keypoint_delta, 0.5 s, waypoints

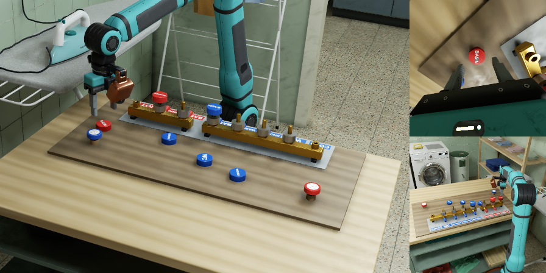R -255 923 1824, 0 100 0, 71 0 71, 63. Base. Camera 1004, 3 48 88, 100 -6 0

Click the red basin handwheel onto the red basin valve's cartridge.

R498553499499500501500501500 B500500500
